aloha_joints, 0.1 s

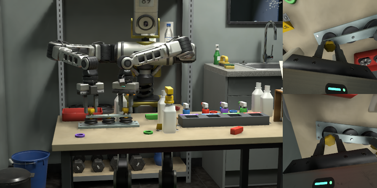R joints 99 47 -104 93 -85 82 17, 481 -238 75, 0 0 -100, -47 88 0, 34. L joints 101 -6 -109 67 -71 76 49, 457 -84 76, 0 0 -100, -35 -94 0, 34. Torso joints 343. Base. Camera 2453 14 464, -99 -1 -16, -1 100 0
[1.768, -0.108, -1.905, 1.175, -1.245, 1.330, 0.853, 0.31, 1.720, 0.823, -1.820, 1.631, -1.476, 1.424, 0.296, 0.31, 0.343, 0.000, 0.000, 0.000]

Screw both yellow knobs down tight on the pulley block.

[1.748, -0.098, -1.864, 1.176, -1.285, 1.360, 0.373, 0.00, 1.755, 0.820, -1.860, 1.637, -1.454, 1.407, 0.786, 0.00, 0.340, 0.000, 0.000, 0.000]
